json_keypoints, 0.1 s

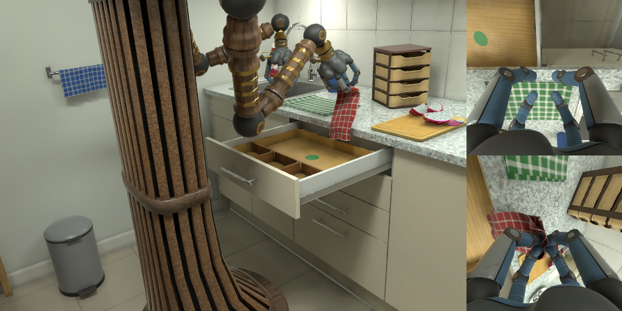R 699 -32 1055, 62 -1 -78, 55 -71 45, 7, tips 0 -15 174, 10 0 171, 3 11 171, -10 -3 171. L 638 315 1028, 0 0 -100, -71 71 0, 50, tips 0 35 179, 35 0 179, 0 -35 179, -34 0 179. Base. Camera -528 -1170 1413, 47 81 -35, 84 -53 -8
{"right": {"points": [623.7, -31.4, 1149.2, 691.1, -22.7, 1049.4, 706.0, -41.8, 1061.4], "thumb": [0.0, -15.3, 173.5], "index": [10.2, -0.4, 170.9], "middle": [2.5, 11.2, 170.9], "ring": [-10.3, -2.7, 170.7]}, "left": {"points": [638.2, 315.2, 1148.0, 613.6, 339.4, 1028.0, 662.7, 290.2, 1028.1], "thumb": [0.0, 34.5, 179.2], "index": [34.6, 0.2, 179.0], "middle": [0.1, -34.6, 179.0], "ring": [-34.3, 0.1, 178.8]}, "base": [0.0, 0.0, 0.000]}

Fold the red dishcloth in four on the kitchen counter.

{"right": {"points": [646.4, -32.0, 1143.4, 713.9, -25.2, 1043.9, 725.1, -39.4, 1052.5], "thumb": [0.0, 2.6, 161.1], "index": [-13.5, -0.3, 152.9], "middle": [0.5, -13.2, 153.0], "ring": [13.4, 0.4, 153.4]}, "left": {"points": [638.1, 315.3, 1148.2, 613.5, 339.4, 1028.1, 662.6, 290.2, 1028.3], "thumb": [0.0, 34.6, 179.2], "index": [34.7, 0.2, 178.9], "middle": [0.1, -34.7, 179.0], "ring": [-34.4, 0.1, 178.7]}}
